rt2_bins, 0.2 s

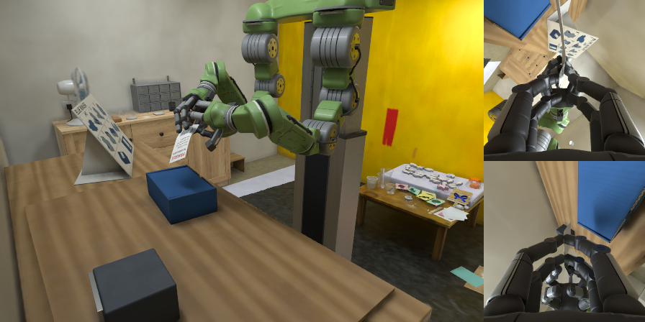R 500 57 231, 66 53 -53, -67 10 -73, 0, tips 19 -6 145, 18 5 146, -18 5 146, -18 -5 146. L 475 97 259, 22 -96 -18, 68 1 73, 10, tips 18 13 146, 18 -13 146, -18 -12 146, -18 12 146. Base. Camera 784 884 442, -46 -82 -34, -87 50 -2

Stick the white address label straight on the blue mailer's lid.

0 128 128 128 128 128 128 255 128 128 128 128 128 128 128 128 128 128 128 128 127 132 129 128 128 128 199 128 129 128 128 124 128 128 127 129 128 128 128 128 128 128
